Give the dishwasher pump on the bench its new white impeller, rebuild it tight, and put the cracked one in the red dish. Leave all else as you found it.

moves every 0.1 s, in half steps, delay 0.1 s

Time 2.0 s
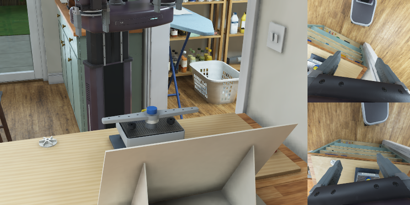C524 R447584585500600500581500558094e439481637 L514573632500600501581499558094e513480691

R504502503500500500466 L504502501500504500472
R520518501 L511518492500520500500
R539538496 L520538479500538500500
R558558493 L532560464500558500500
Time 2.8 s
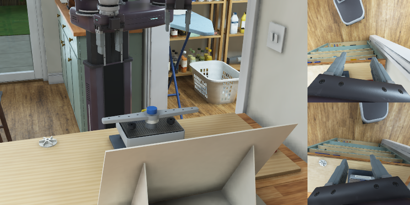C524 R466604582499600500581501559060e451491623 L525594619500600501600500491066e518491671

R568568494 L544582452498582500500
R557556495 L544580452498580500500
R543540497 L541576456498576498500
R522520499 L532560466498562498500
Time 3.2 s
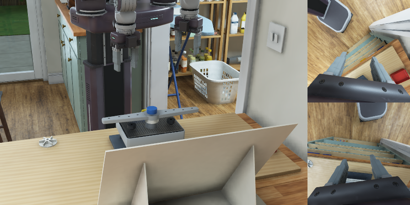C524 R478616580500600500580500559060e460501615 L534612608500600502578501437066e524506657

L522540477496542499500
L512518490496522499500
hold
L500498502
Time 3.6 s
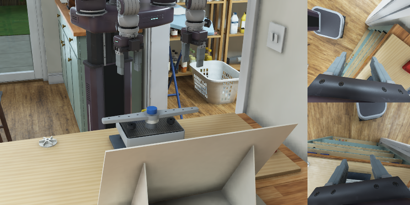C524 R479617580500600500580500559060e461502615 L537617605500600500564500423066e526511654

hold
hold
hold
R501496504 L499496504
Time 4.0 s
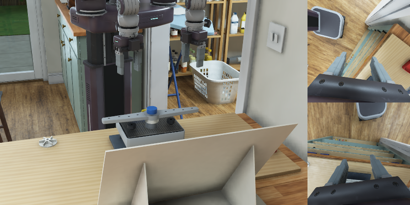C524 R479617580500600500580500559060e461502615 L537617605500600500564500423066e526511654

hold
hold
hold
hold
B503498498
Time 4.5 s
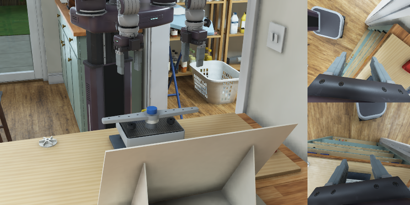C524 R479617580500600500580500559060e461501615 L537617605500600500564500423066e526511654

B511494492
B521488485
B531482478
B540477471
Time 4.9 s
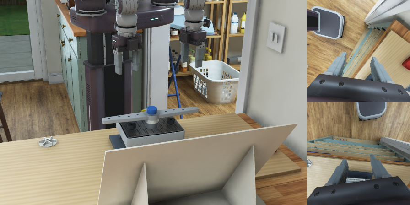C524 R476616575500600499582500557060e458502606 L535617597500600499561499421066e525511642

B547473466
L498500498 B553469463
B556467461
B557466459
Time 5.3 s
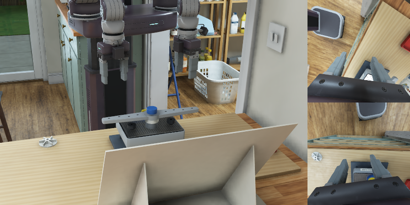C524 R463617545500600500588500547060e450502582 L524617561500600500552500414066e520511611

B555467459
B552469461
B547472465
B542476470
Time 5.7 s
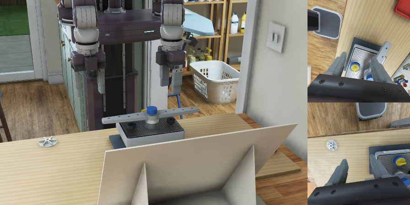C524 R447617522500600500593500537060e437501558 L510617532501600500542500409066e510511579

B533481477
B523487484
B512493491
hold
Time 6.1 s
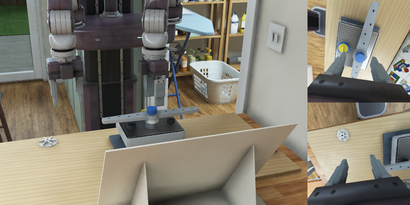C524 R437617509501600500595499531060e431501548 L500617514501600500537500407066e505510565

hold
hold
hold
hold
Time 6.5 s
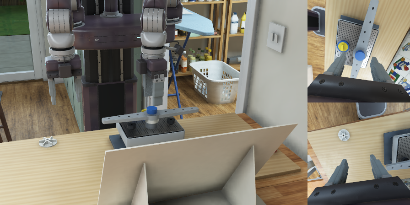C524 R437617510500600500595500531060e431501548 L500617515500600500537499407066e505511565

hold
hold
hold
R501496506
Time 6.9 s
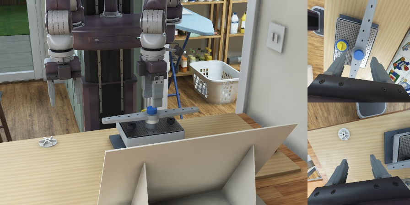C524 R437617509500600500595500531060e431501548 L500617514500600500537500407066e505511565

hold
R502500500500514500474 L500508500500504500500
R500500500500540500500 L500526500500508500500
R500500502500566500500 L500538500500510500500
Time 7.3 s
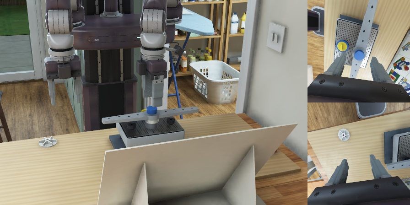C524 R437617509500600500597500524034e431502548 L500619515500600500535500406066e505513564

R500502502500586500500 L500540500
R500502502500598502500 L500534502
R499502504500602502500 L501528504
R501500504500602500500 L501518504498500500460
